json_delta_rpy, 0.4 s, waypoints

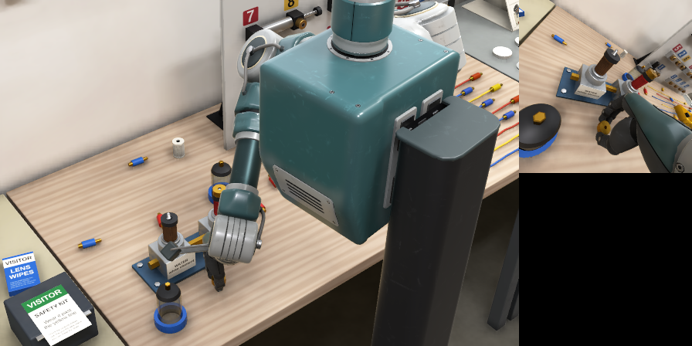R 312 22 35, 0 0 -100, 84 -55 0, 19, tips 15 30 124, 23 62 125, 7 65 125, -10 43 55, -22 42 51. Base. Camera -480 708 1136, 55 -55 -63, -71 -71 1

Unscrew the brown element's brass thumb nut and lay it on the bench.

{"arm": {"position": {"x": 0.0, "y": -0.4, "z": -11.7}, "grip": 0.04, "thumb": {"thumb_x": 1.2, "thumb_y": 8.0, "thumb_z": -2.0}, "index": {"index_x": -0.6, "index_y": -2.5, "index_z": -0.6}, "middle": {"middle_x": -0.2, "middle_y": -5.6, "middle_z": -1.9}, "ring": {"ring_x": -0.2, "ring_y": -0.1, "ring_z": 0.0}, "little": {"little_x": 0.4, "little_y": 0.0, "little_z": 0.1}}, "base": {"forward": 0.0, "left": -0.1, "turn_left": 0.0}}
